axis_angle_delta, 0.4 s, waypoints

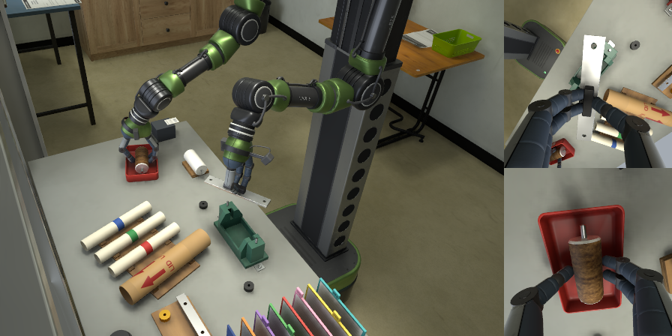R 605 -161 34, -3 3 -100, -94 34 4, 40, tips 0 -29 145, 12 28 147, -12 28 147. L 496 258 203, -6 -3 -100, 84 53 -7, 8, tips 0 12 145, 12 -12 146, -12 -12 145. Base. Camera 925 942 921, -44 -64 -63, -85 52 7

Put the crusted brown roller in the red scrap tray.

right position: -0.3 0.2 10.0; rotation: -0.13 0.05 0.99 4.2; gripper: 4.7; thumb: 0.0 -0.4 0.1; index: 0.0 0.3 0.0; middle: 0.0 0.3 0.0
left position: 0.0 0.0 0.0; gripper: 0.0; thumb: 0.0 -2.3 -1.1; index: 0.0 2.1 -0.9; middle: 0.0 2.0 -1.0
base: 0.0 0.0 0.0
